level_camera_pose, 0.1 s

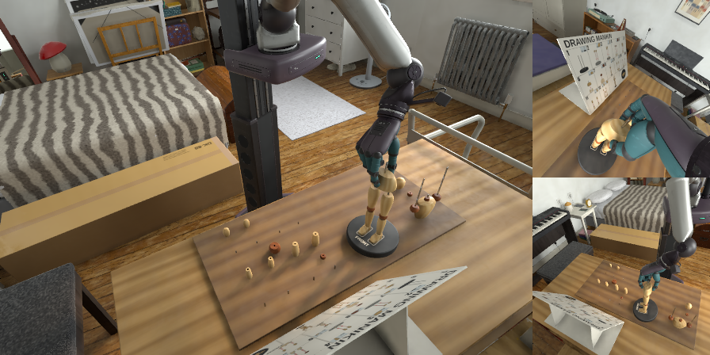R 237 491 556, 15 97 -19, -79 1 -61, 22, tips 14 20 125, 14 70 126, 7 45 62, -10 43 56, -22 41 51. Base. Camera 721, -5 64 76, 100 8 0
R559623389515597481421501439022t500500500i500500500m500500500r500500500l500500500 B500500500

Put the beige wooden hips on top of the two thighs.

R559623389516597482420502440007t502514497i502486497m500499501
